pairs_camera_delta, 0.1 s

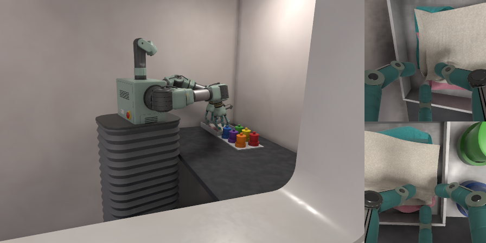R 279 34 1745, 23 91 35, -18 40 -90, 30, tips 0 -23 146, 20 12 147, -19 12 147. L 223 -9 1941, -1 86 51, 71 36 -61, 31, tips 0 23 146, 20 -12 146, -20 -12 147. Base. Camera 1396, 1 -97 -24

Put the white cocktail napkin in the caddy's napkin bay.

R: position x=-6 y=-8 z=-1 rotation rx=-0.5 ry=-0.4 rz=+1.9 grip=+1 thumb thumb_x=+0 thumb_y=+0 thumb_z=+0 index index_x=+0 index_y=+0 index_z=+0 middle middle_x=+0 middle_y=+0 middle_z=+0 | L: position x=-3 y=-7 z=-5 rotation rx=-0.4 ry=-0.6 rz=+1.5 thumb thumb_x=+0 thumb_y=+0 thumb_z=+0 index index_x=+0 index_y=+0 index_z=+0 middle middle_x=+0 middle_y=+0 middle_z=+0 | base forward=+0 left=+0 turn_left=+0.0
